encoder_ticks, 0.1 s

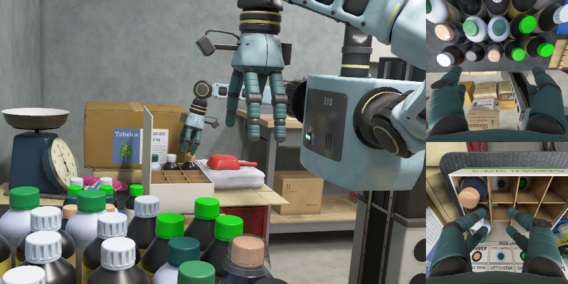R joints 99 112 -97 93 91 -79 -112, 324 -628 915, 23 0 -97, -4 100 -1, 32, tips 18 -24 131, 19 24 131, -19 25 131, -19 -25 131. L joints 144 66 -110 111 -59 110 -44, 371 288 1137, 0 0 -100, 0 -100 0, 112, tips 19 66 131, 19 -66 131, -19 -66 131, -19 66 131. Torso joints 650. Base. Camera 570 913 1226, -21 -96 -18, -98 21 6
3169,3325,949,3104,3089,1153,775,32,18,-24,131,19,24,131,-19,25,131,-19,-25,131,3683,2798,791,3310,1371,3295,1552,112,19,66,131,19,-66,131,-19,-66,131,-19,66,131,650,0,0,2048

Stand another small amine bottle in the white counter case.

3174,3316,951,3239,3069,1153,922,32,18,-24,131,19,24,132,-19,24,131,-19,-24,131,3684,2797,792,3308,1373,3297,1551,112,19,66,131,19,-66,131,-19,-66,131,-19,66,131,649,0,0,2048
